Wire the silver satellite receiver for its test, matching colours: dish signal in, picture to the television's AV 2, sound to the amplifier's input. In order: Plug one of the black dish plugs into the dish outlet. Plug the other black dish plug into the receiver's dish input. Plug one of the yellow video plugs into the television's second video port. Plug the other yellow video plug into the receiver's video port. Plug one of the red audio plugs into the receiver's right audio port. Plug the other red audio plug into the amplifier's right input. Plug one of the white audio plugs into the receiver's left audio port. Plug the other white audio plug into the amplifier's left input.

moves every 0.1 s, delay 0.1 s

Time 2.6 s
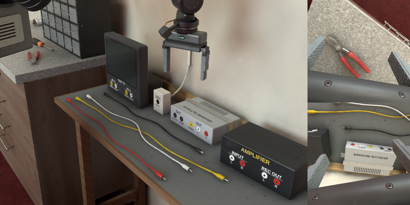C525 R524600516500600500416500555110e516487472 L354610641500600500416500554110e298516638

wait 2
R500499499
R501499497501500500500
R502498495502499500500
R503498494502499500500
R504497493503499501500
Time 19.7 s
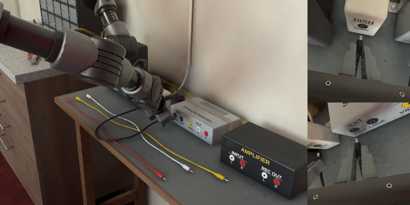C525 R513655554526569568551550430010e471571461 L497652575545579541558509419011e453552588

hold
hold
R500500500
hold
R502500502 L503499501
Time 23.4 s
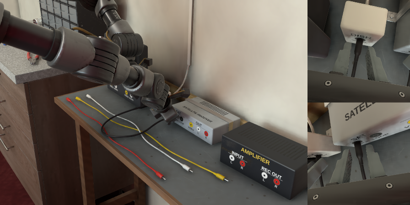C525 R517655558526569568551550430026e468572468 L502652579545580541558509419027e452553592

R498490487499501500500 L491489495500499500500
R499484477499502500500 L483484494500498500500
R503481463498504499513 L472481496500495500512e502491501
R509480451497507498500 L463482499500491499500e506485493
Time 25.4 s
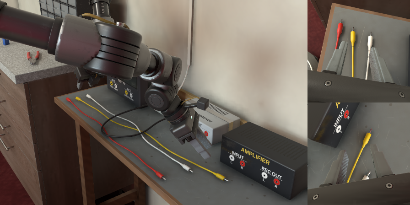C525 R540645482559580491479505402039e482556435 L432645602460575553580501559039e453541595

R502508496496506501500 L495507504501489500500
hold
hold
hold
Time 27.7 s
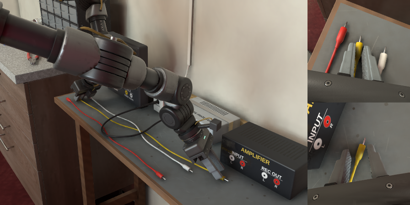C525 R549660477557580481469500405029e476568450 L424661610454574549572500569011e446557602

R501506500
R501503500
R500502500500500500471
hold
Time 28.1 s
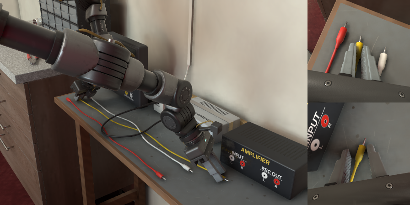C525 R550662477557580481469500405029e475570453 L424661610454574548573500569011e446557602

hold
R500502499
L500500500
hold
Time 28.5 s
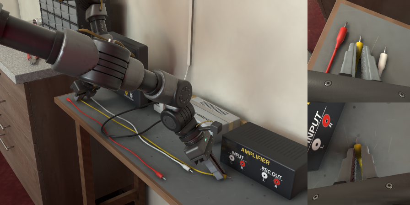C525 R550662478558580482469500405011e475570453 L424661610454574548572500569011e446557602

hold
hold
R499497498 L501496499500501500500
R498491500500499500500 L502489499
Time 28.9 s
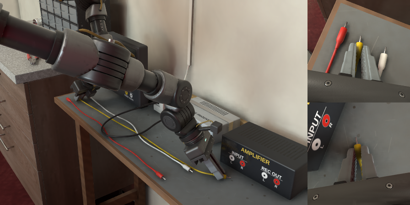C525 R549662478557580481469500405010e475569452 L424661610454574549573500569011e446556602

R497478504500497500500 L504477497498505499500
R494466509500495500500e514471481 L507466496495509497500
R491451516500491500500e517461479 L511453495492516496500
R487443523500488501500 L515445495490522496500
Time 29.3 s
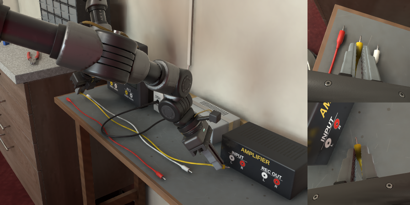C525 R547650481559580486476500403010e480559445 L427649608463579549581501559011e447544607

R486437528500485501500 L518440494487527497500
R485439529500484500500 L519441493486529498500
R484449530500483500500 L519451492488530500500
R482461531500482500500 L519463491492532501500e493461504
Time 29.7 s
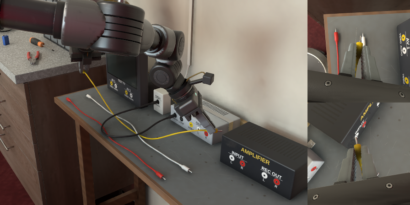C525 R542629490560580497494500400010e484547440 L434628606482587545596505528011e444526613

R481476531500481500500 L520478489496533503500e502476492
R481490530500482501500 L520491488500534504500e510491483
R480500530500481501500 L521499486502534503500e513501480
R479503531500481500500 L520502486503534502500e514506477
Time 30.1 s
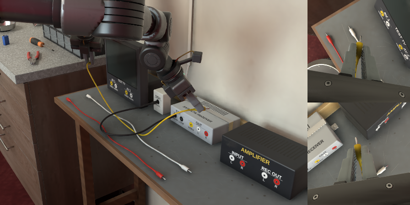C525 R535620503559580511519500402010e485539438 L442620602499589546598510483011e444515612

R477504531500481500500 L519504486504534502500
R478504531501482500500 L519505487505534501500
R480511531501483500500 L519511489505532500500
R484521530500485500500 L520519492506527498500
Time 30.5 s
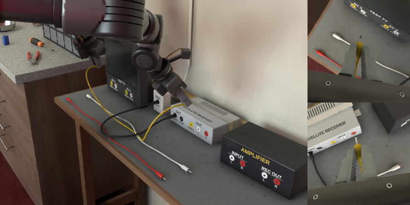C525 R525623516554580528546500411010e485540440 L450623596521586546576515437011e450520602

R488535531500489500500e495521522 L521532497507522495500
R493546531500492500500e491530529 L521543502508516493500
R498553530500495500500e487536532 L520550506508511492500
R502553526500497500500 L519549509507508492500
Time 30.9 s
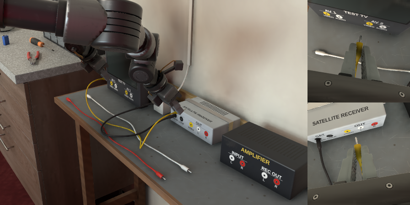C525 R522637527550580534556500417010e483547447 L458636596537580547561517423011e453532598

R505546521501498500500 L517542510505505493500
R507534516 L515532509503503495500e489532510
R507520510 L510519507501501497500e489520515
R505511505 L506511505e490512516
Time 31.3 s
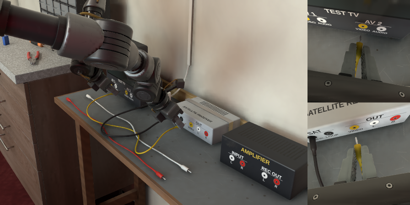C525 R524653535549580535558500419010e477561459 L464651599546573550557518420011e451549596

R503504502
L501501501
hold
hold
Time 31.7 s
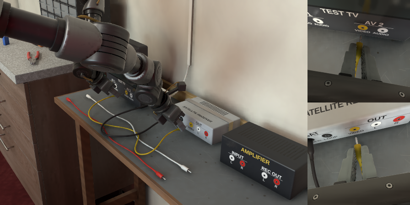C525 R525655536549580535558500419010e475563462 L466653600547573550557518420011e449552600

hold
hold
R502500502 L503500501
R505500503 L506500503e495501509
R506500505 L507500504e494500514
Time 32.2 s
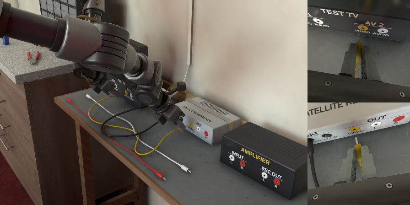C525 R525655536549580535558500419010e475563462 L466653600547573550557518420011e449552600

R507500505 L506500506e492501514
R506500505 L506499505e493500512
R506500504 L506500505e493501512
R507500504 L507500504e494500511
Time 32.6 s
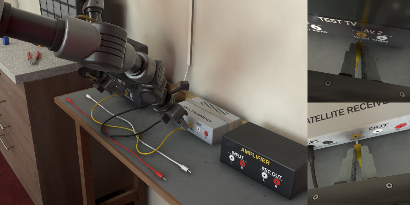C525 R528655538549580535558500419010e473564466 L469653602547573550558518420011e446552605

R508499505 L508500505e494500511
R510500507 L509500506e494499511
R512500508 L511500508e493500511
R512500509500500499500 L511500508e494499511
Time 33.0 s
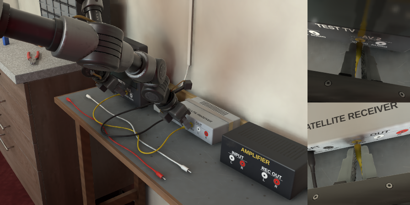C525 R530655540548580535558500419010e471565470 L471653604546574549557518420011e443552609

R513500509 L512500508e494501509
R511499507 L510500507
R511499507
hold
